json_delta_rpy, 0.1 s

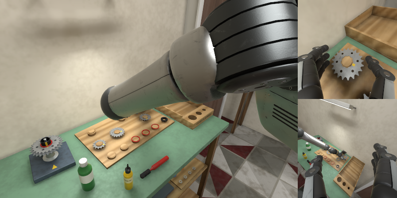R 513 -113 537, 51 81 -28, 85 -43 31, 126, tips 0 -75 145, 23 74 147, 0 74 147, -23 74 147. L 790 225 43, 82 -21 -53, -36 -91 -19, 94, tips 0 57 145, 23 -55 147, 0 -55 147, -23 -55 147. Base. Camera -116 427 603, 84 -24 -49, -27 -96 2

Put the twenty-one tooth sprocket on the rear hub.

{"left": {"position": {"x": 0.0, "y": 0.2, "z": -0.8}}}
